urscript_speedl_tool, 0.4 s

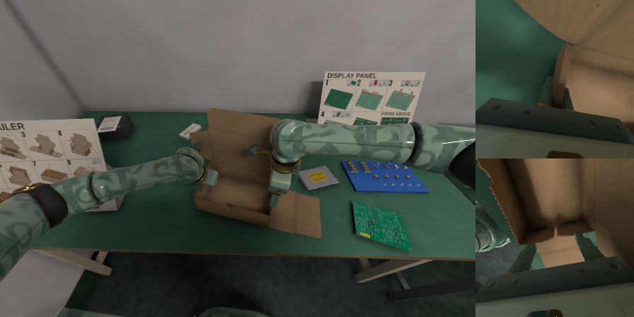R 112 452 290, -1 100 0, 25 1 97, 77. L -110 525 375, 10 91 40, 97 0 -26, 9. Base. Camera 1348, 0 73 69, 100 0 0

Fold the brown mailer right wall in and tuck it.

speedl(in_tool([-0.120, -0.022, -0.041, -0.01, 0.00, 0.92]), a=5) # right
rq_move(179) # right
speedl(in_tool([0.003, -0.001, -0.007, 0.00, 0.00, 0.00]), a=5) # left
rq_move(238) # left
set_base([0.000, 0.000, 0.000])
